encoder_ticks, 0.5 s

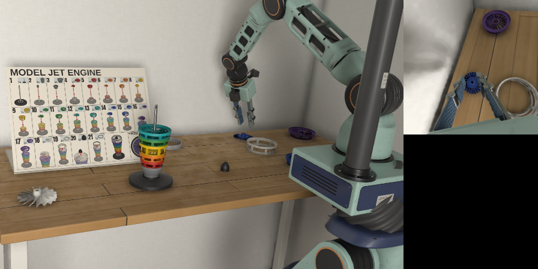R joints -18 53 -22 83 -18 35 81, 674 -85 833, 25 -44 -86, -87 -48 0, 34. Torso joints 313. Base. Camera -768 911 1300, 83 -47 -30, -46 -88 10
1843,2648,1798,2992,1840,2451,2971,34,313,0,0,2048

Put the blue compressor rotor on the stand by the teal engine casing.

1849,2694,1809,2981,1822,2422,3006,34,314,0,0,2048
